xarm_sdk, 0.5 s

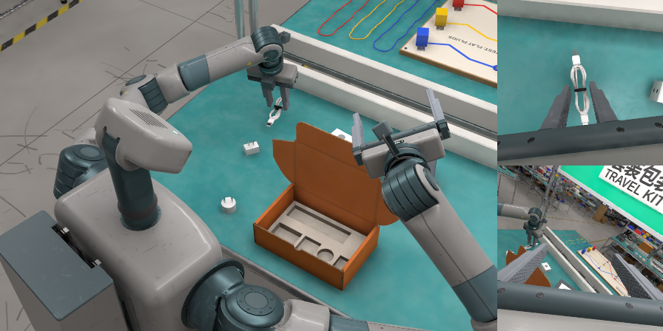R 531 -153 485, 72 67 -19, 69 -63 37, 128. L 740 375 70, 24 12 -96, 43 -90 -1, 37. Base. Camera -292 -707 1317, 45 54 -71, 73 -68 -5
right.set_servo_cartesian([530.5, -153.1, 484.9, 117.6, -65.6, 107.7])
right.set_gripper_position(850)
left.set_servo_cartesian([739.9, 375.4, 69.7, -179.6, -15.7, 25.5])
left.set_gripper_position(244)
base.move(0.0, 0.0, 0.0)

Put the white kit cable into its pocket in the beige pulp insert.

right.set_servo_cartesian([530.3, -152.6, 485.3, 117.5, -65.5, 107.8])
left.set_servo_cartesian([639.8, 349.9, 104.2, -177.0, -15.3, 1.7])
left.set_gripper_position(175)
